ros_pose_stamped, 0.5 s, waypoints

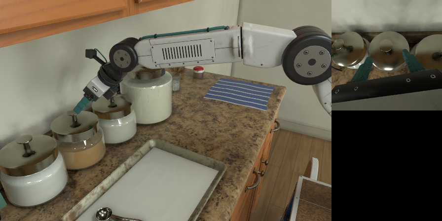R 471 -889 215, 19 -66 -73, -96 -26 -1, 75. Camera 974 -308 586, -76 -44 -48, -50 86 -1
pose: {position: {x: 0.4712, y: -0.8893, z: 0.2148}, orientation: {x: 0.738, y: -0.566, z: 0.294, w: 0.219}}
gripper: {position: 0.0750}

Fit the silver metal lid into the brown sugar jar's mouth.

pose: {position: {x: 0.4512, y: -0.8143, z: 0.2166}, orientation: {x: 0.739, y: -0.567, z: 0.292, w: 0.217}}
